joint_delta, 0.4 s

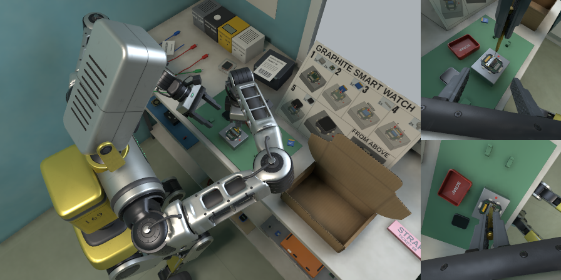R joints 101 10 -97 86 -79 86 -64, 437 15 125, 0 0 -100, -66 -75 0, 8. L joints 94 67 -111 138 -132 31 -142, 385 96 104, 47 -63 -62, -80 -59 0, 70. Torso joints 302. Base. Camera 90 -458 1017, 22 45 -86, 85 -52 -5

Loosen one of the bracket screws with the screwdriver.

R478495526492477521002492 L500500500500501500500500 B500500500
